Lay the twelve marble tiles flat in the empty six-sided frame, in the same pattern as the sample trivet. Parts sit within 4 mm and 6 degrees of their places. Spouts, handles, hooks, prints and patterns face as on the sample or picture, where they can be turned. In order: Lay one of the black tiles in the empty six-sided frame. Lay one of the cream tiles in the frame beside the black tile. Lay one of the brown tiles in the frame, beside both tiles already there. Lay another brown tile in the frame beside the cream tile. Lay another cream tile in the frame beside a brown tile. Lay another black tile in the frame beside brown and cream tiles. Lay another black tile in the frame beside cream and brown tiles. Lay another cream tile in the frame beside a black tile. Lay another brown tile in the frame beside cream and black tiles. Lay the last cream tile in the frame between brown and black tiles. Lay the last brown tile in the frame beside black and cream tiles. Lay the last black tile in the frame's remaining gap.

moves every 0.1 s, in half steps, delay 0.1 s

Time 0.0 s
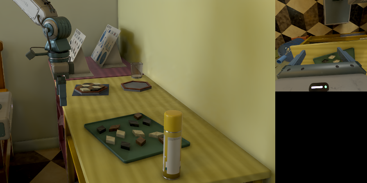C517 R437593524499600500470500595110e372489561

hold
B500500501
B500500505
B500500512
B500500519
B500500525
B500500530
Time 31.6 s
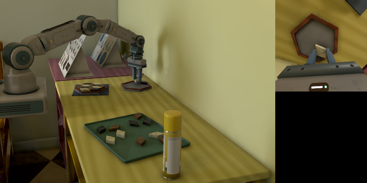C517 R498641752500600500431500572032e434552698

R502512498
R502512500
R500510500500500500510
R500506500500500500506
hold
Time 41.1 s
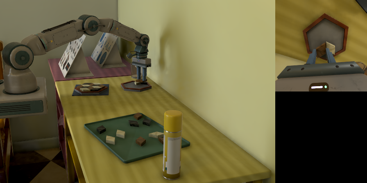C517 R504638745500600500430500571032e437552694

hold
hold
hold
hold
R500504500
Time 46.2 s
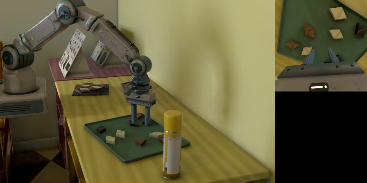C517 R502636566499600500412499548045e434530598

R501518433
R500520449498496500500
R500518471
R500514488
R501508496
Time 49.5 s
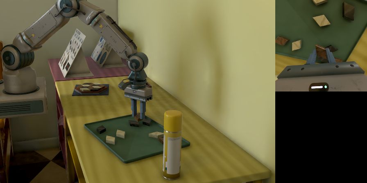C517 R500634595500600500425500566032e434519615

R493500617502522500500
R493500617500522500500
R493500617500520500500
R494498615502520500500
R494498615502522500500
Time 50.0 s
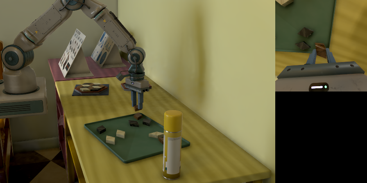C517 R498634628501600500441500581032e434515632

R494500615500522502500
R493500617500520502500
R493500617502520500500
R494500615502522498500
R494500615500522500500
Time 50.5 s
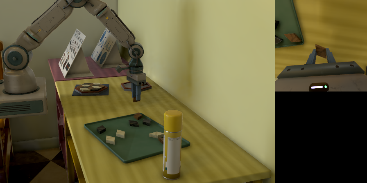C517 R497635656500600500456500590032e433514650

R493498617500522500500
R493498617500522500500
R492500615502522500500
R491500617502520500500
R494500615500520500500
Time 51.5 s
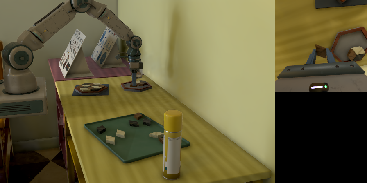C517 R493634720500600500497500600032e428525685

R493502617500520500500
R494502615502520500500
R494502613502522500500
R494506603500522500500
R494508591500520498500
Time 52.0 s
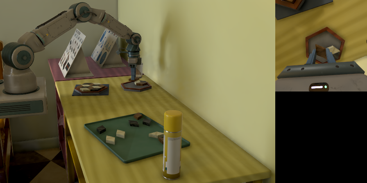C517 R492635749500600500516501599032e426540700

R496512571500518498500
R496514552502516500500
R498514532502510500500
R499512516502506500500
R501506504
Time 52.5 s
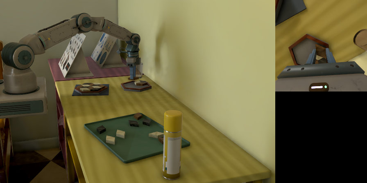C517 R491639759500600500526500596032e426551706

hold
hold
hold
R500500500498500500500
R500502500
R500506500498500500500
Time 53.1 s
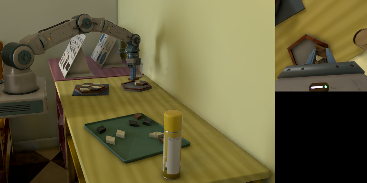C517 R491639759500600500527500596032e427552706

R500508498
R500510498
R500510498
R500510498
R502510498
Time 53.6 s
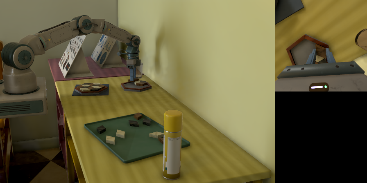C517 R491642759500600499527501596032e427554706

R500512498500500500510
R500508498500500500506
hold
hold
hold
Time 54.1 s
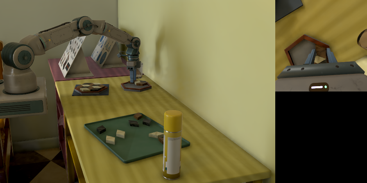C517 R492643758500600499527501596038e427554707

hold
R500488498
R499474494500502500507
R498464471500504500500
R497464442500504500500e485430481
R497472414500504500500
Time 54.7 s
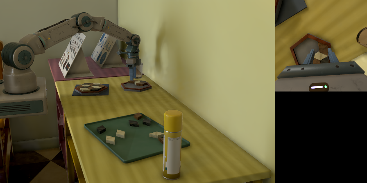C517 R491636750500600499529501596045e425545704

R496482397500504500500
R496490387500506500500
R496494385500506500500
R496496387
R496498387498504500500
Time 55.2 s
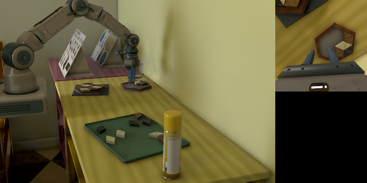C517 R490634724500600500533500594045e424527692

R496500387498506500500
R496500387500506502500
R496500387500504502500
R496500387500504500500
R496500387500504500500
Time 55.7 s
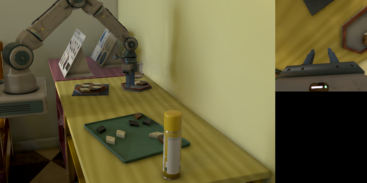C517 R489634694500600500537500593045e425517678

R496500387500506500500
R496500387
R496500387498504500500
R496500387498504500500
R496500387500506500500
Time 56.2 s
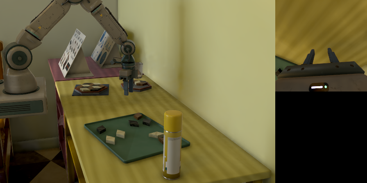C517 R487635662500600500541500591045e427511663

R496500387500506500500
R496500385
R498500387500504502500
R496500387500506502500
R496500387500506500500
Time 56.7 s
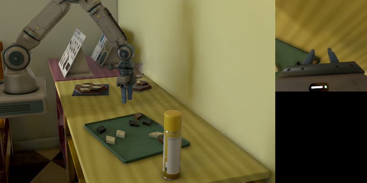C517 R486635635500600500545500589045e429510648

R494500387498504500500
R496500387498504500500
R496500387500506500500
R496500387500506500500
R496500387500504500500
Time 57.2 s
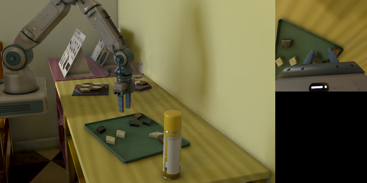C517 R484635602500600500549500587045e430511632

R495504389500504500500
R495506389500506500500
R496510397
R497512414498504500500e512526460
R499518434498504500500
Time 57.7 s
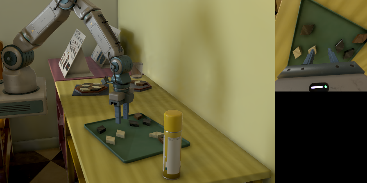C517 R483637578500600500552500585045e433517617

R499520453500504500500
R498520471
R498514487
R500508498
hold
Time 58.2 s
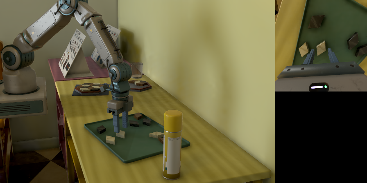C517 R483641571499600501554500584045e435521613

hold
hold
R500506500498502498500
R500512500
R500516500
R500516500
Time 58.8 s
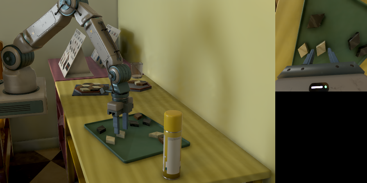C517 R483643571501600500554500584045e435522612

R500512500
R500508500
hold
hold
R500500500500500500460
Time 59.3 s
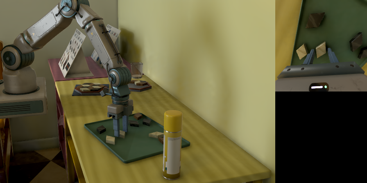C517 R483645571501600500554500584045e436523612

R500500500500500500460
R500500500500500500460
R500500500500500500490
R500500500500500500490
R500500500500500500490
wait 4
R500486502
R499474506
R503462525500502500500
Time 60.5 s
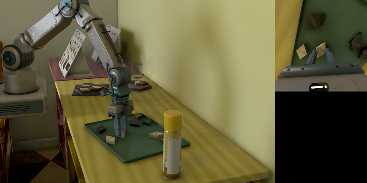C517 R483642572501600500555500584032e435521613

R508460551500504500500
R513466578500508500500
R515476599500512500500
R516486607500514502500
R517492609500514502500
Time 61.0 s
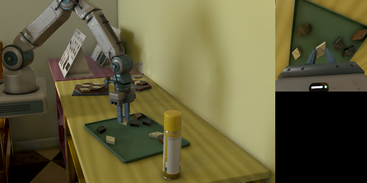C517 R486635589501600499560500580032e433514627

R517498609502514500500
R517500607502512500500
R517500607502512500500
R517500609500514500500
R515500609500514500500
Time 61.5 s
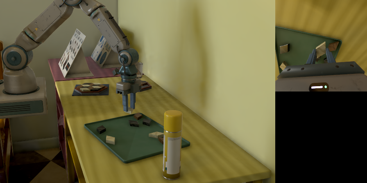C517 R491635618500600500569500572032e433513644

R516498607500514500500
R517498607502512500500
R517500607502512500500
R517500607500514498500
R517500609500514500500
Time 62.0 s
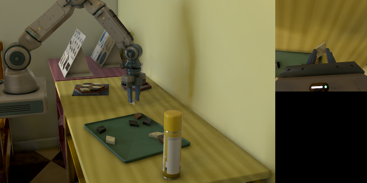C517 R495634646500600500578500563032e432516660

R517498609502512500500
R517500607502512500500
R516500607500514500500
R517500607500514500500
R517500607500514500500
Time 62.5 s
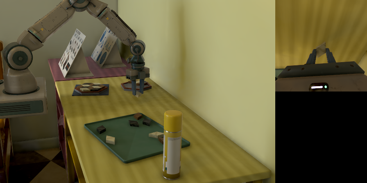C517 R500634677500600500586501552032e431522676

R517498607502512498500
R517498607502512498500
R516500607500514500500
R517500607500514500500
R517500609500512500500
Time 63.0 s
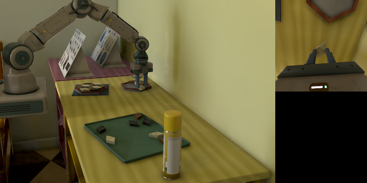C517 R505634706500600500591500541032e430532689

R517502607502512500500
R516504605502514500500
R516506595502514498500
R514508584500514498500
R512512565500512500500
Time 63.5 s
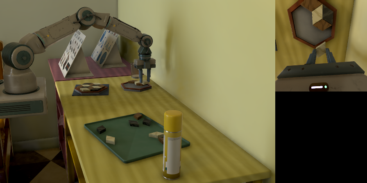C517 R509635730500600500595500531032e433549698

R509514549500510500500
R505514527
R501510515
R501506504502502500500
hold
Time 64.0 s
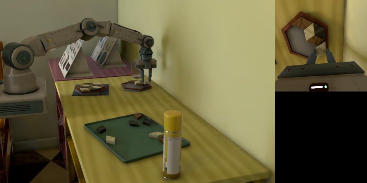C517 R511639739500600500597500525032e435558700

hold
hold
R500500500
R500504500498500500500
R500506500
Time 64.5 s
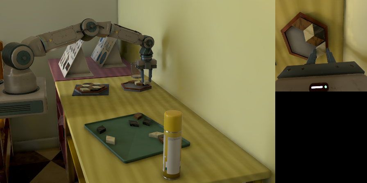C517 R511639739500600500597500524032e435558700

R500508500
R500508500
R500510500
R498512502
R498512502
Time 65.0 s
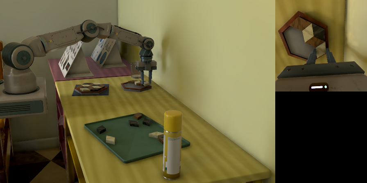C517 R511642739500600499597500524032e435560700

R500510500500500500510
R500506500500500500506
hold
R500500500
hold
hold
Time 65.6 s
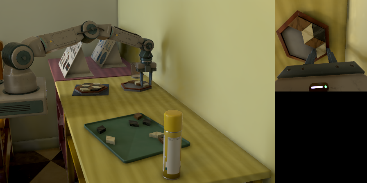C517 R511643739500600499597500524038e435561700

hold
R500486500500498500500
R499474494500494500507
R500466471500492500500
R499466443500490500500
R500472416500488500500e485426483
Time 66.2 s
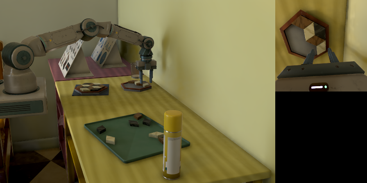C517 R511638736500600500596500528045e434552698

R500480398500486500500
R499490392500488500500
R500494388498488500500
R500498388498488500500
R499500390500488500500
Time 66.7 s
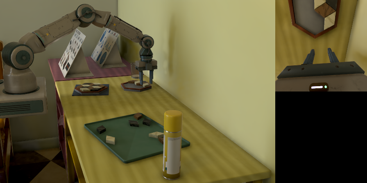C517 R510634709500600499592500539045e433536689

R499500390500488500500
R499500390500488500500
R499500390500488500500
R500500388500488502500
R499500390498488502500
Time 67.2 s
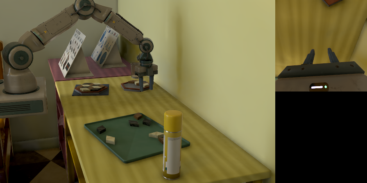C517 R510635680500600500587500549045e436527675

R499500390498488500500
R499500390500486500500
R500498388500488500500
R502498388500488500500
R499500390500488500500
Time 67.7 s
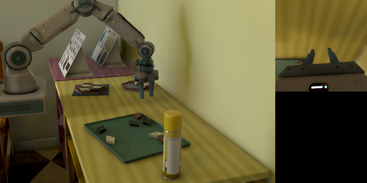C517 R510634650500600500581500559045e439524660

R499502390500488500500
R499502390500488500500
R499502390498488500500
R499506392498488500500
R499510402500488500500
